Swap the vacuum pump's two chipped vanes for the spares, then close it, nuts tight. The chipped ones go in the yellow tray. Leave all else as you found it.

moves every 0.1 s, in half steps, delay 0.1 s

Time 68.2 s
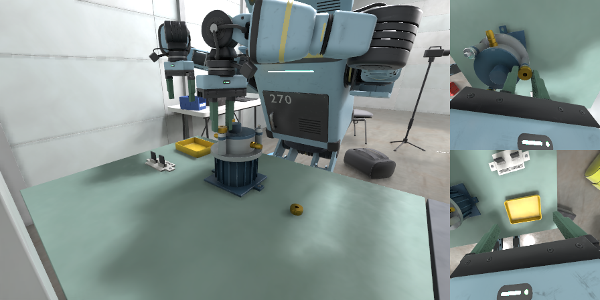C522 R460524447500600499424500565110e446482522 L500537377500600500421500439028e574488360

L500500500500478500500
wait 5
L500502500
hold
hold
L500502500500514500510
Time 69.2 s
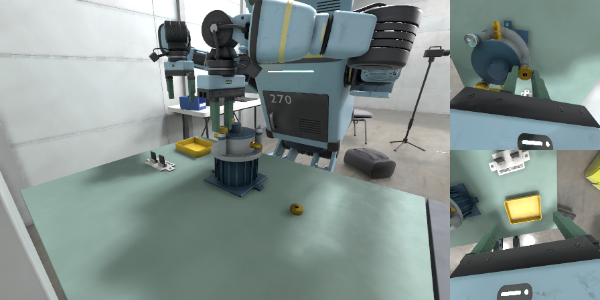C522 R460524447500600499424500565110e446482522 L500537377500600500425500434028e574488360

L500502500500532500509
L500502500500564500500
L500500500500594500500e500502500
L500500500498610499500
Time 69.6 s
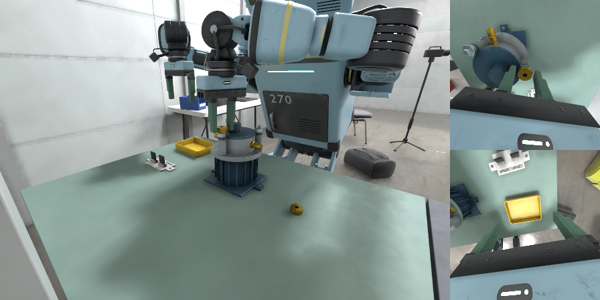C522 R460524447500600499424500565110e446482522 L500537377500600501404500473037e574489360

L500498500498612499500
L500500500500612500500e500502500
L500500500500612500500
L500500500499612502500
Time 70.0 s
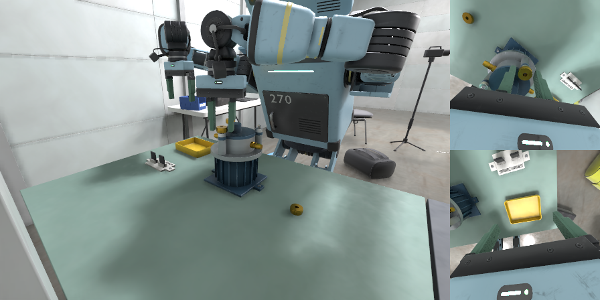C522 R460524447500600499424500565110e446482522 L500537377500600500411500545037e574490360

L499500502499610502500e500500500
L500500500498610499500
L500500500498612499500
L500502500498612499500
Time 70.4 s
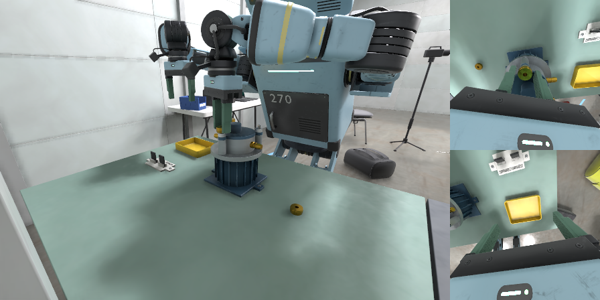C522 R461524447500600499424500565110e447482522 L500537377501600500472500596037e574491360

L501500498499612502500e501500498
L500500500499612502500
L500498500497612501500
L500500500498612499500e500502500
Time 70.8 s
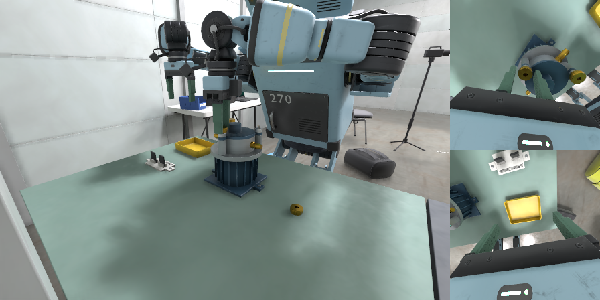C522 R461524447500600499424500565110e446482522 L500537377500600500553500585037e574491360

L500500500498612499500
L500500500500610500500
L499498502499612502500e500498500
L500500500497612501500
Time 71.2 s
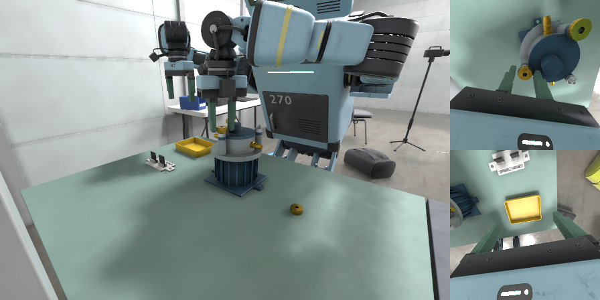C522 R460524447500600499424500565110e446482522 L500537377500600500600500508037e574492360

L500500500497612501500
L500502500500612500500e501506498
L500500500500610500500
L501500498498610499500e500500500
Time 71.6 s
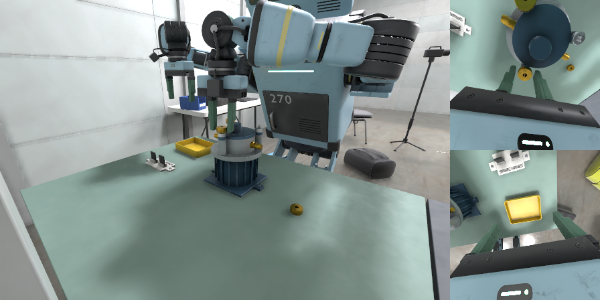C522 R460524447500600499424500565110e446483522 L500537377500600500573500432037e574493360

L500500500497606501500
L500500500500580500500
L500500500500546500485
L500500500500508500500
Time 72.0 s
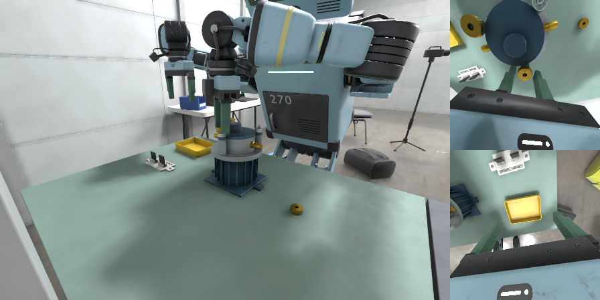C522 R460524447500600499424500565110e446483522 L500537377500600500523500403032e574493360

L500500500500476500500e503496499
L500500500500436500500
L500500500500404500500
L500500500503390499493e499492502
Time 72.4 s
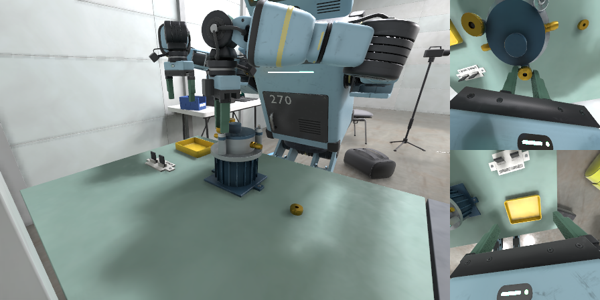C522 R460524447500600499424500565110e446483522 L500537377500600499561500420028e574493360

L500500500503388499504
L500500500502388501500
L500500500500388500500
L500500500502388501500e500494500
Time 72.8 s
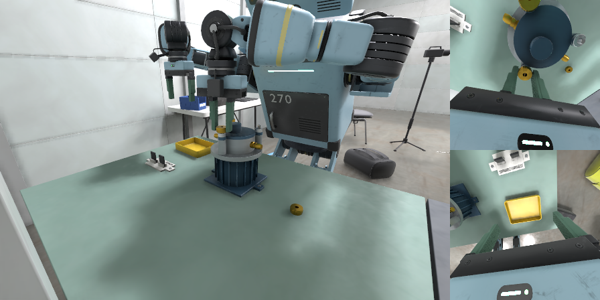C522 R460524447500600499424500565110e446482522 L500537377500600499600500491028e574492360

L500500500502388501500
L500500500502390501500
L500500500502390501500
L500500500503388499500e500496500
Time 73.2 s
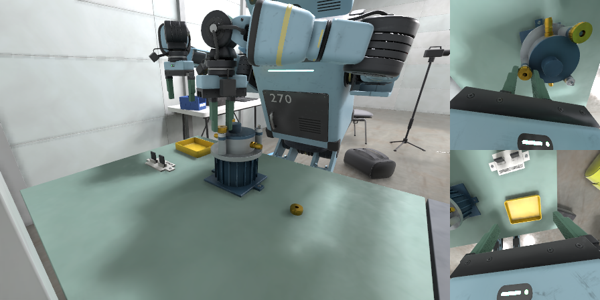C522 R460524447500600499424500565110e447482522 L500537377500600499581500559028e574492360

L500500500503388499500
L500500500501388498500
L500500500501388498500e502496501
L500500500502388501500
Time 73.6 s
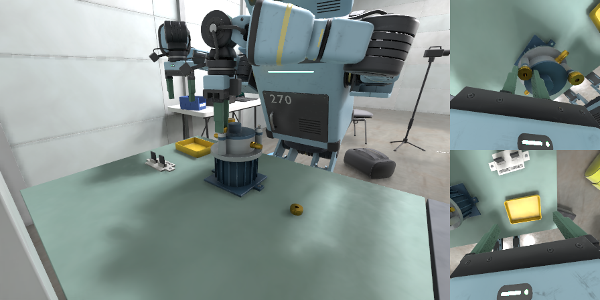C522 R460524447500600499424500565110e446482522 L500537377501600500500500600028e574491360

L500500500502388501500
L500500500503388499500e503496499
L500500500503388499500
L500500500502388501500
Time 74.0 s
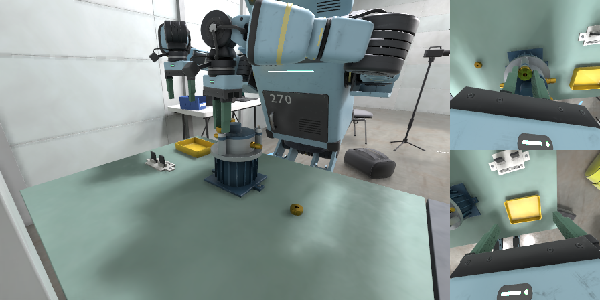C522 R460524447500600499424500565110e446483522 L500537377501600500426501567028e574490360

L500500500502388501500e505492498
L500500500502388501500
L500500500502388501500
L500500500502390501500
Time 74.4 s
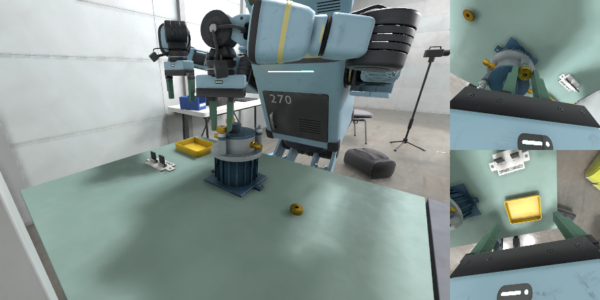C522 R460524447500600499424500565110e446482522 L500537377500600500400500500028e574489360

L500500500502394501500e503490499
L500500500500420500500
L500500500500452500500
L500500500500478500500
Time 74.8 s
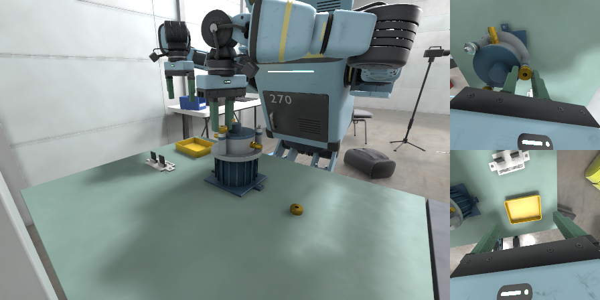C522 R460524447500600499424500565110e446482522 L500537377500600500421500438028e574487360

hold
hold
L500500500500514500510
L500500500500534500509
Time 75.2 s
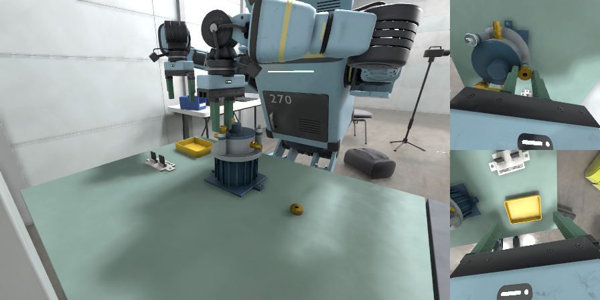C522 R460524447500600499424500565110e446482522 L500537377500600500423500437034e574488360

L500500500500566500500
L500500500500594500500
L500500500497608501500e500502500
L500500500497612501500
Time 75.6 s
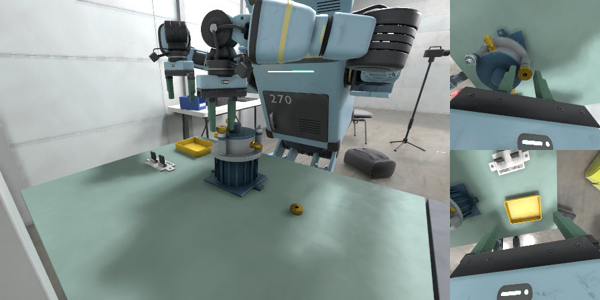C522 R460524447500600499424500565110e446482522 L500537377500600501401500484037e574489360

L500500500500612500500
L500502500500612500500e497502501
L500500500498612499500
L500498500497612501500
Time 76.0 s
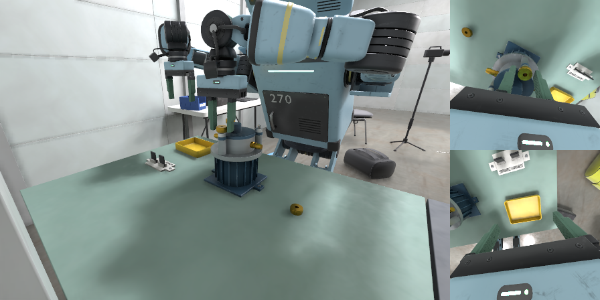C522 R460524447500600499424500565110e447482522 L500537377500600500429500570037e574489360

L500502500500610500500
L501500498500610500500e500498500
L500500500498612499500
L500498500497612501500
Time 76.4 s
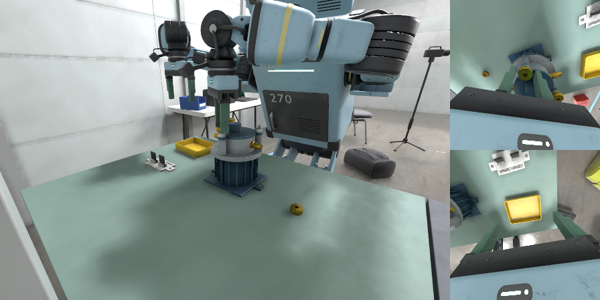C522 R460524447500600499424500565110e447482522 L500537377500600500493500600037e574490360

L500500500499612502500
L500500500500612500500e501504498
L500502500498612499500
L500500500497612501500e500496500
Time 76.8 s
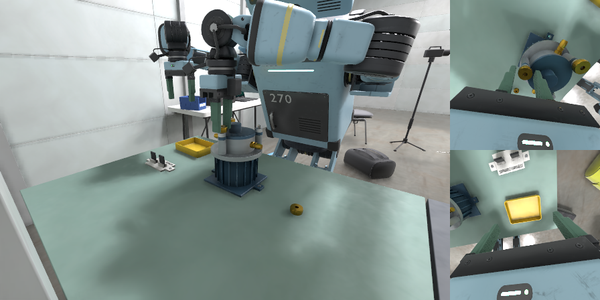C522 R460524447500600499424500565110e446483522 L500538377501600500576500565037e574492360

L499496502499612502500
L500500500500610500500
L500504500498612499500
L498500499497612501500e500500500
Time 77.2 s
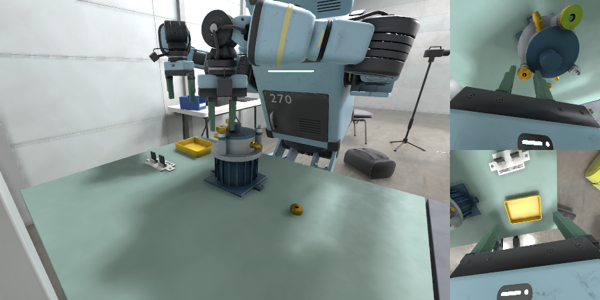C522 R460524447500600499424500565110e446482522 L500537377500600500599500487037e574492360

L500500500499612502500
L500498500500612500500
L502502501498612499500e500500500
L500500500497606501500
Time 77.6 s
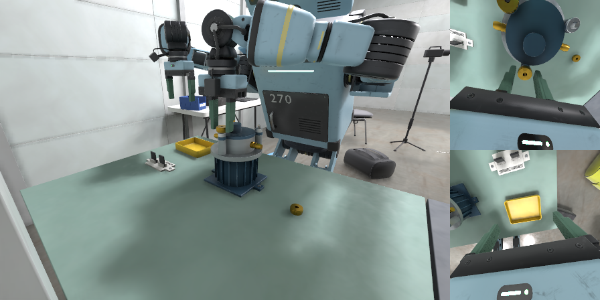C522 R460524447500600499424500565110e447482522 L500537377500600500557500418037e574492360

L500498500499578502500
L500500500500544500485
L500500500500508500500
L500500500500476500500
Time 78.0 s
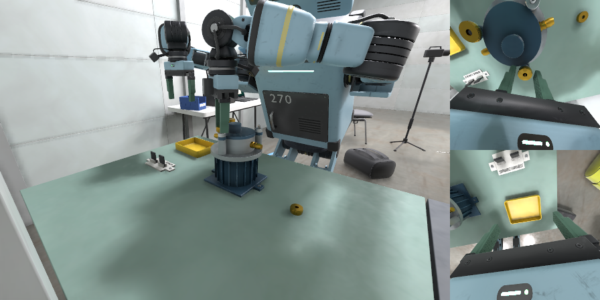C522 R460524447500600499424500565110e447482522 L500537377500600500522500402029e574493360

L500500500500436500500e500494500
L500500500503404499500
L500500500503390499493
L500500500500388500504e499494502
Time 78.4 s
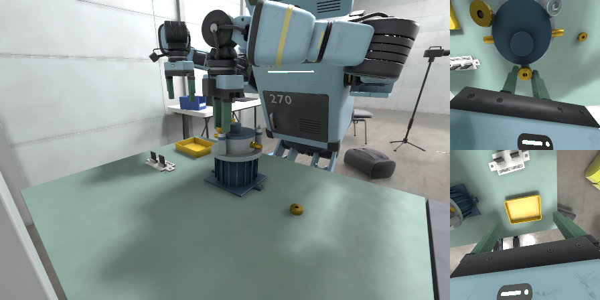C522 R460524447500600499424500565110e446482522 L500537377500600500568500427028e574492360

L500500500500388500500
L500500500502390501500
L500500500503390499500e500498500
L500500500503388499500
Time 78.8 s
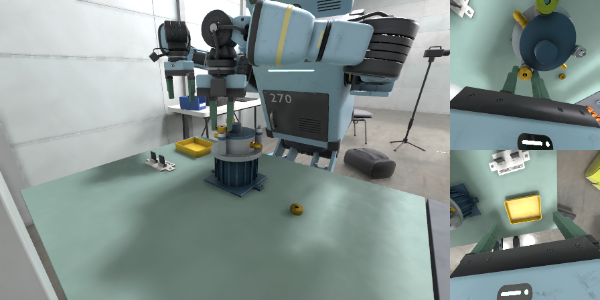C522 R460524447500600499424500565110e446482522 L500537377500600499600500501028e574491360

L500500500500388500500
L501500498500388500500e500494500
L501500498502388501500
L500500500502388501500
